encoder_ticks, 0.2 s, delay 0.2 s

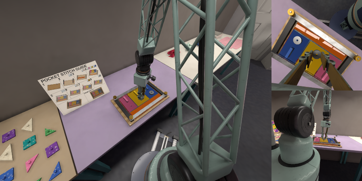R joints -3 28 136 -1 16 133, 546 28 80, 0 0 -100, -77 63 0, 38. Torso joints 37. Base. Head -13 48. Camera 57 192 705, 66 -15 -74, -23 -97 0
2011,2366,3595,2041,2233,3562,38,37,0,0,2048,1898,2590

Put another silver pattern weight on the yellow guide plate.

2010,2368,3595,2038,2231,3566,0,37,0,0,2048,1898,2590
